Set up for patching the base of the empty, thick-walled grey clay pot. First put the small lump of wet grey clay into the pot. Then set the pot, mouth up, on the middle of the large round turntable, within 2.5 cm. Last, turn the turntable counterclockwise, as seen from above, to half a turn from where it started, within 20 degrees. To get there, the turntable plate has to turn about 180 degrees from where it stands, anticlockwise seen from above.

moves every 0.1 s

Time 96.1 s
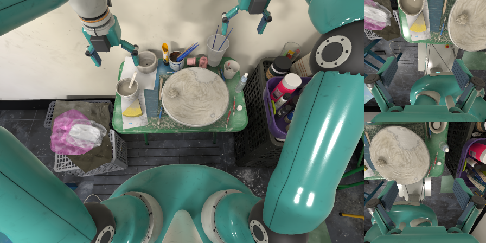C567 R545600363500600500600500502096e558549293 L454603337500600500600500502096e433535269

R500501499 L500501499500500500497
L504506501
L510513503500500500491
L517522505
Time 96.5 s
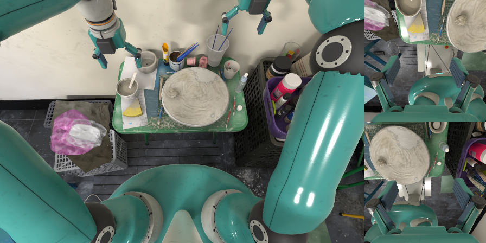C567 R545600363500600500600500502096e558549293 L456606338500600500600500502088e434536271

L523530507500500500493
L527535509
L528537509501500500493
L529538509
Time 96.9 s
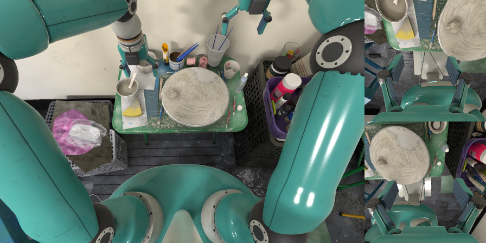C567 R545600363500600500600500502096e558549293 L469622342500600500600500502075e440540280

L529537510500500500493
L529537510
L529538510501500499494
L528536509
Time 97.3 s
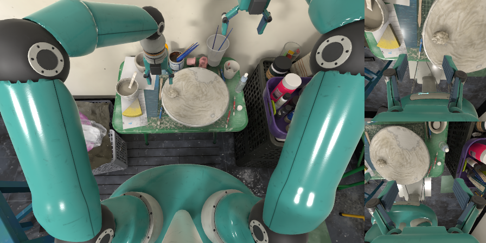C567 R545600363500600500600500502096e558549293 L481639347500600500600500502064e449548290

L526533508501500500497
L521527507
L515520505
L508511502
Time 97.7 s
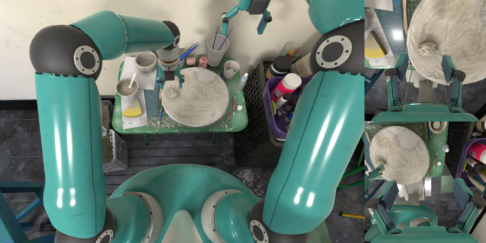C568 R545600363500600500600500502096e558549292 L489649350499600500600501502062e456555297

L503504500
hold
hold
hold
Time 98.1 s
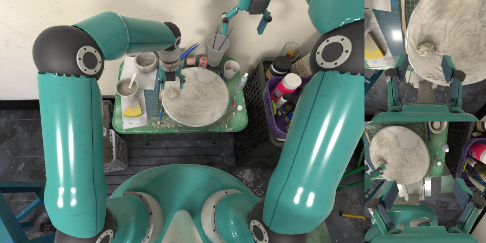C567 R545600363500600500600500502096e558549293 L490650350500600500600500502062e457556297

L500502499
L501508498
L501516497
L500521498
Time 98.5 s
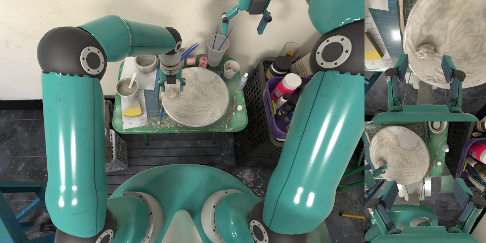C567 R545600363500600500600500502096e558549293 L490654349500600500600500502062e457557298

L500522499
L500519499
L500515499
L500509499
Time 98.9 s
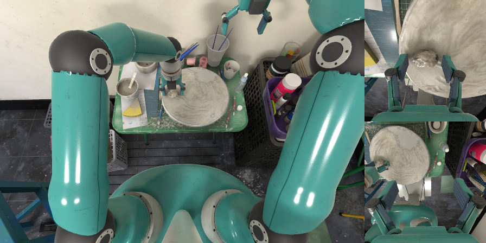C567 R545600363500600500600500502096e558549293 L490662349500600500600500502062e458561301

hold
hold
L500500499500500500468
hold
